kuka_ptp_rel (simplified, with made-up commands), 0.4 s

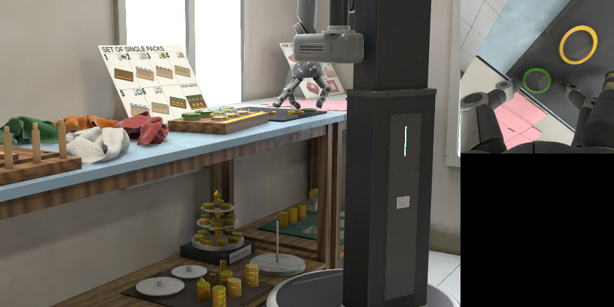R joints 10 46 -9 106 -1 33 -101, 555 -167 33, -2 -4 -100, 35 93 -4, 59, tips 0 -43 168, 30 125 157, 0 40 170, -30 121 160. Torso joints 794. Base. Camera -1518 1248 277, 87 -45 -17, -46 -89 -1

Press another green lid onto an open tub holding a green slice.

PTP_REL {A1 0.32, A2 1.45, A3 0.34, A4 -0.54, A5 0.30, A6 -1.06, A7 0.28}
GRIP(49.0)
SET_thumb({thumb_x 0.0, thumb_y 3.8, thumb_z -5.3})
SET_middle({middle_x 0.0, middle_y -7.1, middle_z -7.4})
